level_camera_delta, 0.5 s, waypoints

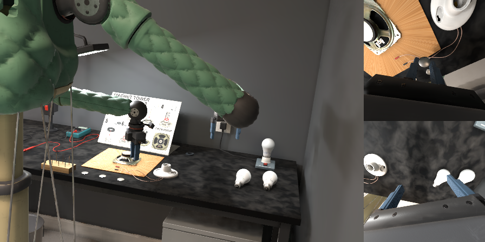R 233 459 1688, 0 100 0, 97 0 25, 110. L -162 573 1648, 0 100 0, 51 0 -86, 28. Base. Camera 659, 2 23 97, 100 -8 0

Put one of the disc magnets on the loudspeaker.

R500500500 L460494614500500500472
